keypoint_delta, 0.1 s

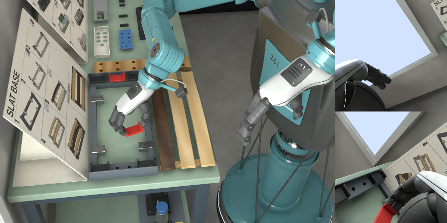R -76 872 777, 1 100 0, -90 1 -43, 41, tips 15 19 124, 21 75 125, 4 76 125. L 192 564 515, 0 100 0, 89 0 46, 96, tips 15 12 123, 21 -106 124, 4 -106 125. Base. Camera 961, 1 72 69, 100 -2 0

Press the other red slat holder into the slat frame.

R487500442487501484507499515t504541485i499471491m500484495 L500500500500500500500500500 B500500500
